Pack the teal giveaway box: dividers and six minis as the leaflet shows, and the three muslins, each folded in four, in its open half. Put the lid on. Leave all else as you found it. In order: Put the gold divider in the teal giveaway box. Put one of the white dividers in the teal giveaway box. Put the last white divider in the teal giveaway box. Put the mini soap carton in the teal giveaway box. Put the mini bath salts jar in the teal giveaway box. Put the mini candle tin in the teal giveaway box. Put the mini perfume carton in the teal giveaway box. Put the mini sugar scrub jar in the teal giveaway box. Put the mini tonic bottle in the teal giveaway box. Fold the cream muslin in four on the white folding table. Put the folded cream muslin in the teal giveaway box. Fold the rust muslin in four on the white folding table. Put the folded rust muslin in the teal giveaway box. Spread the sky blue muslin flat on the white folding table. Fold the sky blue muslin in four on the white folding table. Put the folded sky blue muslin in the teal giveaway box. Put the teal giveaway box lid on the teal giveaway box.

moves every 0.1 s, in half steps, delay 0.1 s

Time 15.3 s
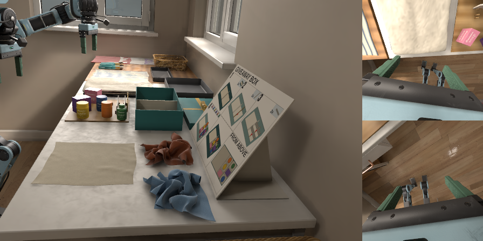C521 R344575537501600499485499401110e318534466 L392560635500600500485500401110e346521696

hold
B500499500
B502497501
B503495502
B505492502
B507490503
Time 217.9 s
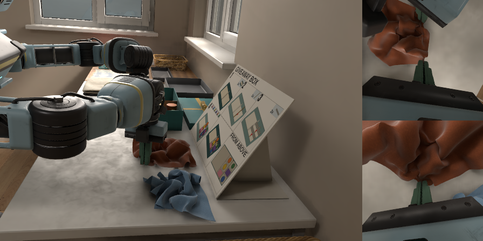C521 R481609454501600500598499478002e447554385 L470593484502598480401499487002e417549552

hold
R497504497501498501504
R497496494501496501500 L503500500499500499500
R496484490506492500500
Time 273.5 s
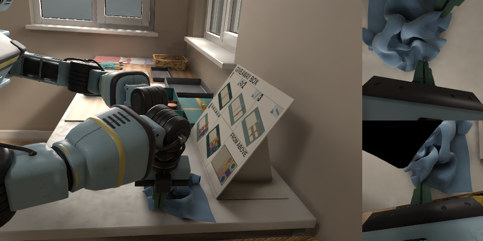C521 R494606402497597524599500513002e437557339 L485609429504600492406501466002e429557489

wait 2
L500504500500500500504
hold
R500498500 L499500501500502500500
R499496499 L497494503497504500500
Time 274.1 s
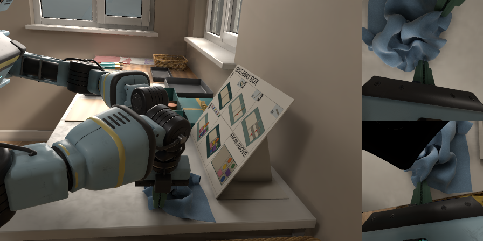C521 R494606402497597524599500513002e437557339 L485609429503600492406500466002e429557488

R494492497 L496484507497506500500
R489490497 L493474510496508499500
R483484497 L490468513496508499500
R480480497 L488466520494510500500
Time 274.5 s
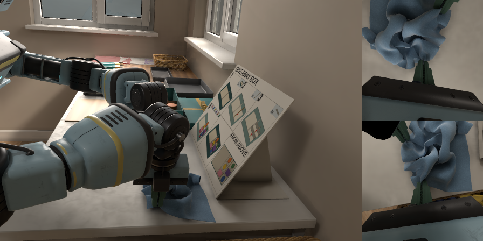C521 R493605401497597524599500513002e436557338 L484607430503600491405500469002e430556493

R477474500 L483462525494512500500
R476472501 L477460531494512500500
R472468502499500499500 L475460535494510500500
R469464505 L474458536494510500500
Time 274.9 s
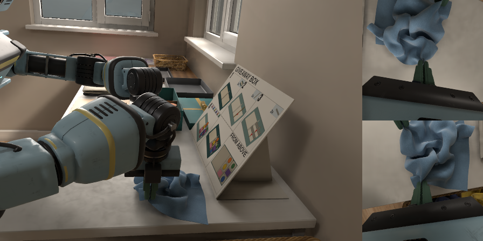C521 R488600401497597524599500513002e434555335 L480598435504599486403500478002e431554503

R469462505497500500500 L472458538494512500500
R467464509 L471458539494512500500
R467464515e499478496 L468458542e493484556
R464460521 L467458543497502500500e493480554
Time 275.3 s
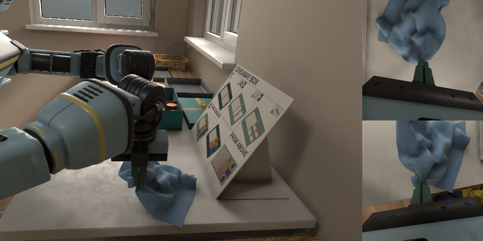C521 R482593402498597522599499513002e433552333 L475590442503598482401500485002e430553516

R463458525499498501500 L465458545
R464458529 L465458545499502501500
R465460530 L465458545499502501500
R464460532 L462458545499500501500
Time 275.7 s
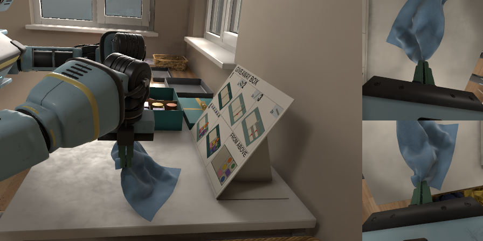C521 R473583407497598522599500514002e433548333 L467580452503598480401501487002e428549528

R463460530499500501500 L462458545
R463458530497500500500 L462458545499500501500
R463460530 L462460545
R463462530 L462460542497500500500e478478546
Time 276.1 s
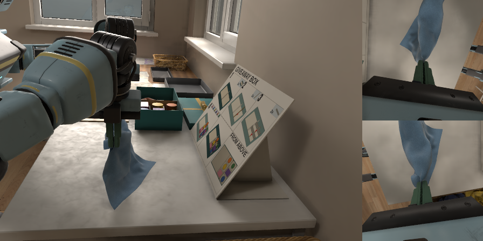C521 R465575414497598521599500513002e435544336 L459571462503598478401500487002e424547538

R461464529 L461462537e474462548
R461464529497500500500 L460464536e472466546
R460466527 L460466536e477478536
R461466529 L460468536e475486538
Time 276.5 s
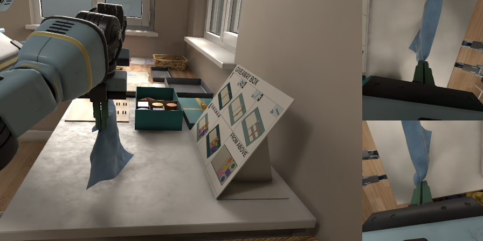C521 R457567420498598520599500513002e436539340 L450563470504597477401501487002e419541548

R460466527499500501500 L458468535499500501500
R458468529e507470524 L460466533e474476536
R460468527497500500500e504468524 L461468535e467464538
R466472525e504472524 L464470532e468470533
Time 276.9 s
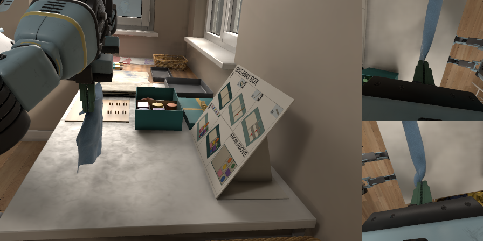C521 R450560425498598519599500513002e438533345 L443557477503597476401500486002e413537555

R474478519 L473478524
R483486511 L484484512
R493494504 L491494505
L499498501500500500500
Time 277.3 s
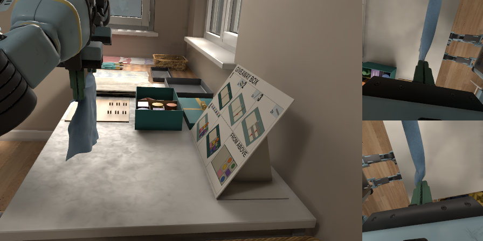C521 R443555430498598518599500513002e439529349 L436551483503597476401500487002e408533560

R500500500
hold
hold
hold
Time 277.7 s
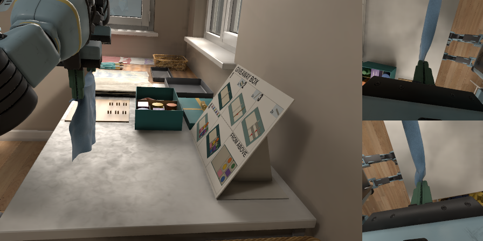C521 R442554430498598518599500513002e439528349 L435550483503597476401500487002e408533560

hold
hold
hold
hold
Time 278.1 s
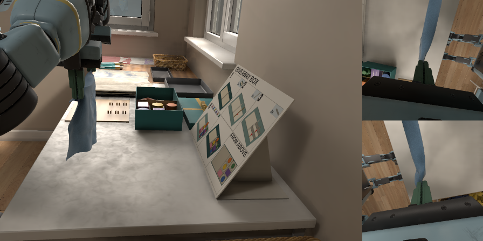C521 R442555430498598518599500513002e439529349 L435550483503597476401500487002e408533560

hold
hold
hold
hold
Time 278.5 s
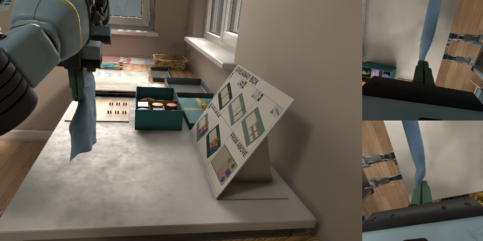C521 R442555430498598518599500513002e439529349 L435550483503597476401500487002e408533560

hold
hold
R501500501 L501500501
R508502503497498500500 L508500503
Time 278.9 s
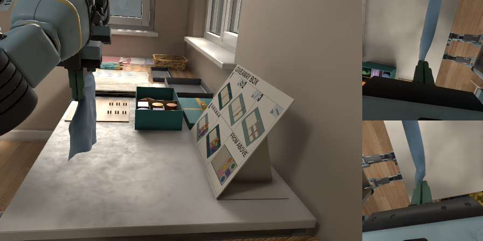C521 R442555430498598518599500513002e439529349 L435550483503597476401500487002e408533560

R518504505 L517500506
R535506508 L532502511
R549508511 L548500512
R556510512499500499500 L558500514
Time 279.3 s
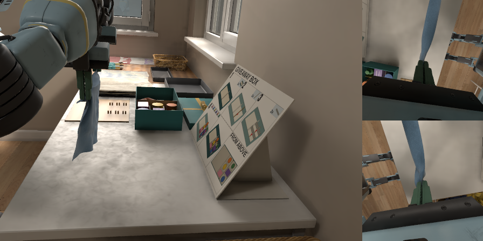C521 R448555432498599517599500514002e440529351 L440551485503597476401500487002e408533560

R561510514496500499500 L560500517e506496492
R561508514 L559500518e502484493
R559510515 L560500517499500499500e502484493
R561512514499500499500 L561500514e507492487
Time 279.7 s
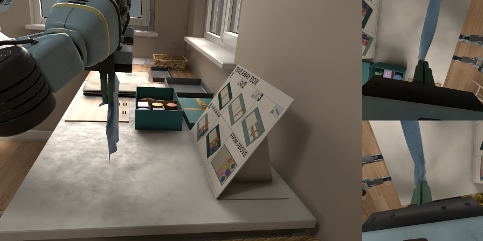C521 R460557435498599515599500514002e442530357 L453550488503597476401499487002e410533557

R563512511496500499500 L561502514
R562512510 L561504514501500499500
R562512510 L562504513
R562514507497500497500e506496535 L562506510
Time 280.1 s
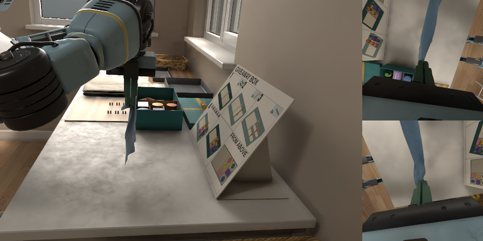C521 R473560438498599513599500514002e444531364 L466551491503597475401499487002e413532553

R562514507 L562508510e519494468
R559516507496500499500 L559510510
R556518507 L556510510
R548528504 L547524508501500499500
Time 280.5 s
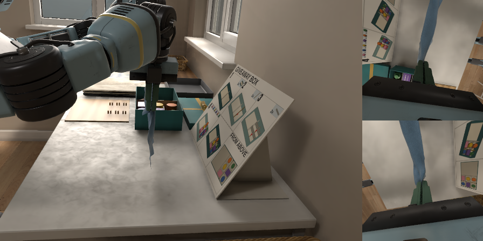C521 R486563439498599511599500514002e445531372 L479553493503597475401500487002e417531546

R538534502497502497500 L535530505
R520542500496502499500 L516538502504500499500
R501544499496500499500 L496544501
R485544495 L477544500503500500500
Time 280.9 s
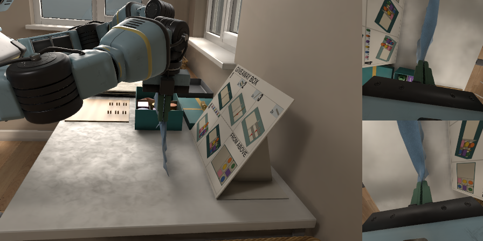C521 R493570440499600509599500514002e446534378 L485560493503597477401500487002e420534542

R472544494 L463544496503500500500
R463540494 L453540495503500500500e481516538
R459538492499500501500 L451540495503500503500
R456534492499500504500 L448538495503500506500
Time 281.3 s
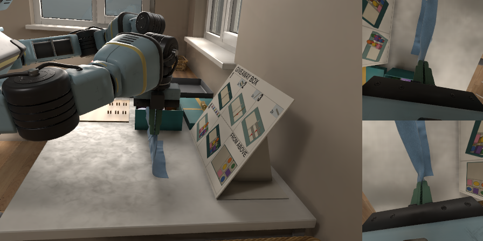C521 R487579439500600508599499514002e446539372 L477569492503598479401501487002e417539549

R455538493498500507500 L445542495501500507500
R455532493498500507500 L445538495501500507500
R453530492497500506500 L445536495501500507500
R453530492497500506500 L445536495504500507500
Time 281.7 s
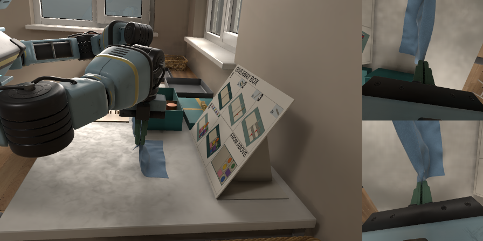C521 R477586438496600507599503514002e446544367 L466578491499598480401497487002e414543555

R453530492497500508500e498510480 L445536495504500507500
R455528493497500508500 L444536493503500509500e490510515
R453526492496500510500 L444536493503500511500
R452522493496500510500 L444532493503500511500
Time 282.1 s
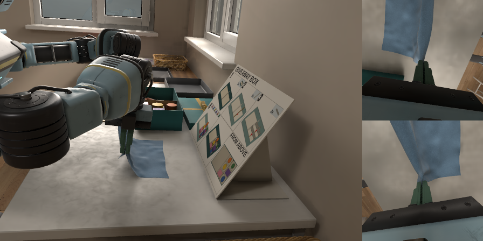C521 R468593437491599505599509514002e446546363 L455585490494598483401492487002e411547559

R452524493497500511500 L441536493504502513500
R452522493497500511500 L442532495504502513500
R453522492497500511500 L442532495504502513500
R455520493496500513500 L444532493505502514500
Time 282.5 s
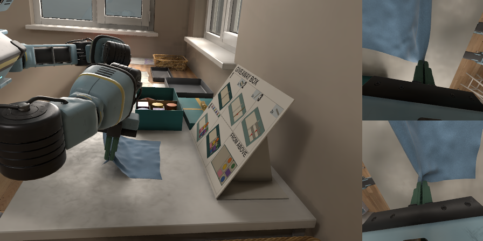C521 R458598435483599503598516514002e445550361 L443593488485598485402483487002e409551561

R455520493495500515500 L445532492507502516500
R461520494496498513500 L452534493505502514500e500510500
R470518495497500508500 L462534495505502511500
R482516498498500507500 L477528500
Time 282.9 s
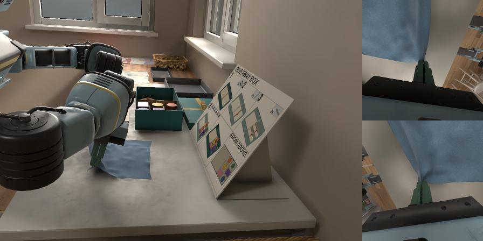C521 R449602434474597500596526514002e445553360 L432600486476596489404474488002e409554561

R497514500500500503500 L493522501503500503500
R503508500 L501512501
hold
hold
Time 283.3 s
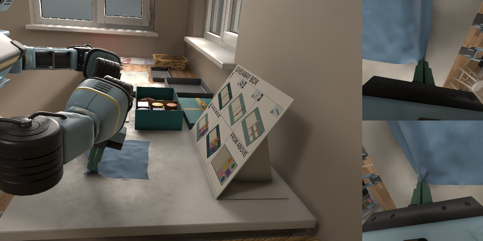C521 R448604434472596500595528513002e445555360 L430604486473596490405472487002e409556561

hold
R503502500499500499500 L501502501501500499500
R506504500499500496500 L504504501504502496500
R508508500500500492500e500490497 L507508502506502492500
R511510500499500487500e500490497 L510510502507502487500
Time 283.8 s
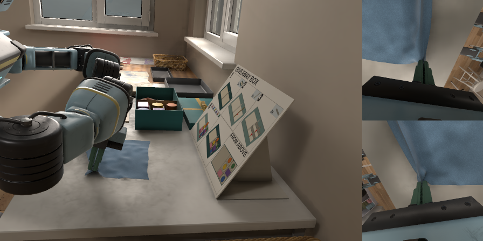C521 R448605434474597499596525513002e445555360 L431604486476597492404475488002e409556560

R514512500499500482500 L513512502507500485500
R514512500500498477500 L516514502507500479500
R514512500501500475500 L516514502508500476500
R513512502499500473500 L514514503506500475500
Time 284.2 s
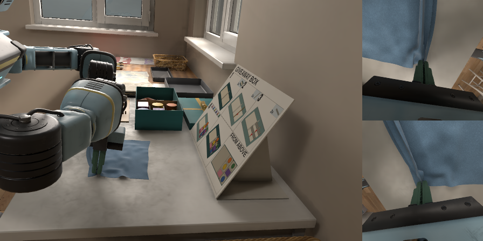C521 R451608434488599500598512514002e445554359 L434607486489599497402488487002e410555560

R510512502499500482500 L508512503505500482500
R506510500500500492500 L504510501503500492500
R504510499500500497500 L504508501
L501508501501500499500
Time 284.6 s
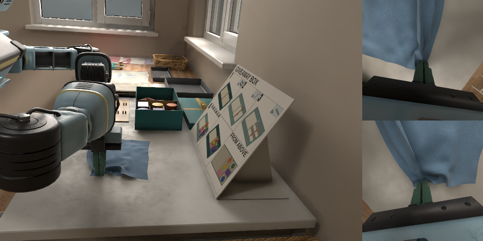C521 R453609435499600500599501514002e445554359 L435609487499600500401499487002e410556560

hold
hold
R492506497499500499510 L496508501500500500510
R485506495499500499520 L492508500500500500508
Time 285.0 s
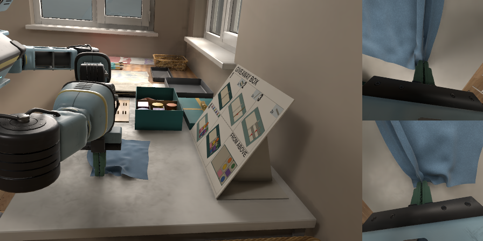C521 R453609435500600500599500514002e445554359 L435609487500600500401500487002e410556560

R479506495 L489506500
R480506497499500501515 L489504500501500501506
R479506498 L487504498
R477506497500500503511 L489504497499500501505
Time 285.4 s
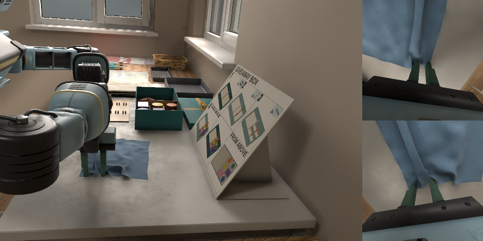C521 R449610434501600500599499514033e444554358 L433609487501600501401501487015e409556561

R477506497 L487504498499500501500
R477506497500500500511 L489504500501500501505
R476506498 L490504498501500501500
R477506497499500501511e500496500 L489504497499500501505
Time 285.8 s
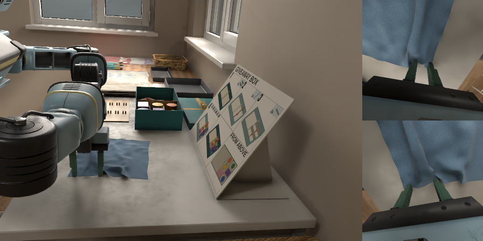C521 R444610433501600500599499514055e444554357 L431609487501600501401501487026e409556561

R477506497 L487504498499500501500
R480506497 L487504498
R486506500
R493506498
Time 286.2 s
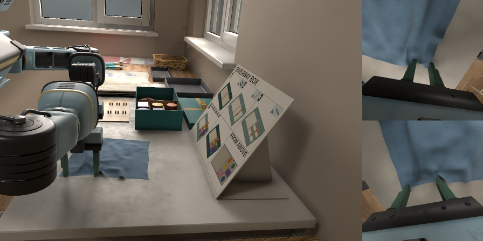C521 R441610433501600500599499514066e444554356 L429609486501600500401501487031e409556561

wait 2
R497502500 L499502499
R500496500 L500496500
R500488500 L501488499
R503478500501500501497 L503480500
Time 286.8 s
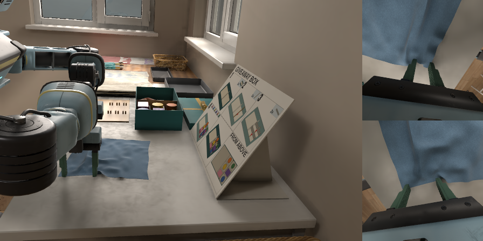C521 R440609433501600500599500514066e444554356 L428609486500600501401500487031e409556561

R506472500 L506474500
R508470500501500501495 L513472502e501478501
R510472502 L518472502
R513472502499500501495 L524472502
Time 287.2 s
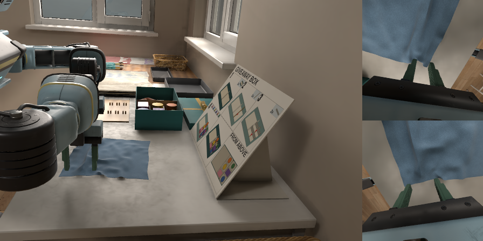C521 R441604433500600500599500514058e444551356 L430604486500600500401500487031e409553561

R517472500 L527472505
R518472502500500500495 L531472506499500501500
R520476503 L532476505
R521480502500500500495 L534480504
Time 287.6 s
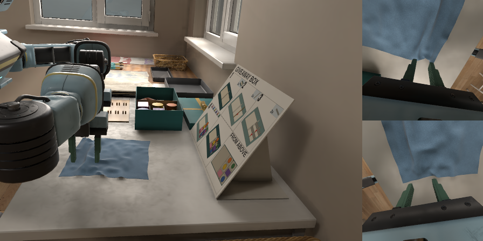C521 R445598433499600500599501514048e444548357 L436598487499600500401499487031e410550560

R525484503 L535484502
R527490505500500500495 L538488502
R527496505 L538494502
R525500503500500500494 L535500502
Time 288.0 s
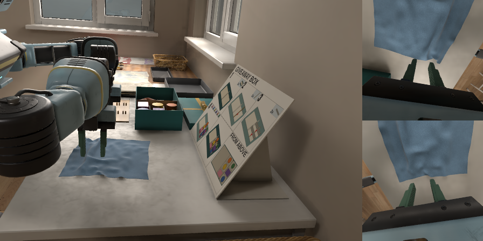C521 R450594434499600500599501514038e444546358 L443594488499600500401499487031e411548558

R520500503 L524502502
R513500502 L516500502
L508500500
hold
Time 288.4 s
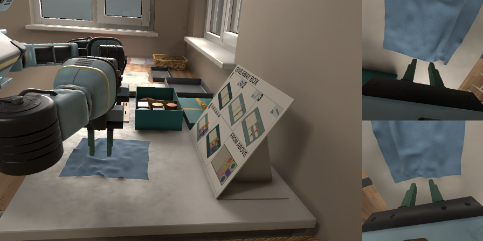C521 R454594435499600500599501514032e445547359 L449594488499600500401499487031e413549557

R500500500
hold
hold
R501506501e500494500 L500504500
R501512501500502500500 L500510500501502499500
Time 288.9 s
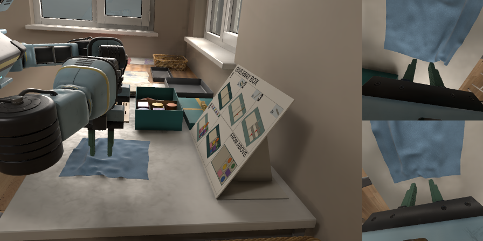C521 R454594435499600500599501514032e445547359 L449594488499600500401499487031e413549557

R503520503501504499500 L500522503e499502501
R501530504501504499500 L501530501500504500500
R501536504499504499500 L501534501500504500500
R503536506499504499500 L501536501500504500500
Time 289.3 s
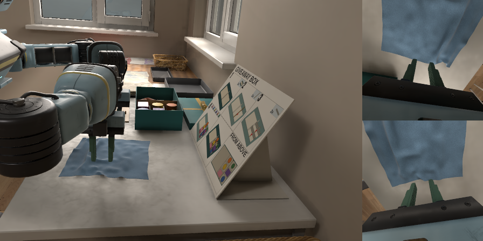C521 R454600435500600500599500511032e445548359 L449599489500600500401500489031e413550557

R503534506500504500500 L501534501499504499500
R504532504500504500500 L501532501499504499500
R503528503 L499526501
R501522501 L500522500
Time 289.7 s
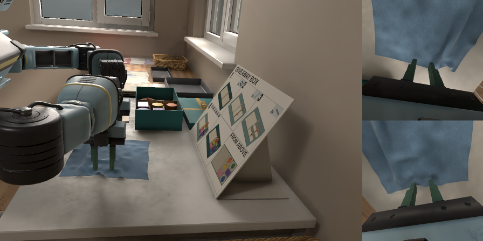C521 R455606436500600500600500509032e445552360 L450606489500600500400500492031e412554557

R501516501 L500516500
R500512500 L500512500
R500508500 L500508500
R500506500
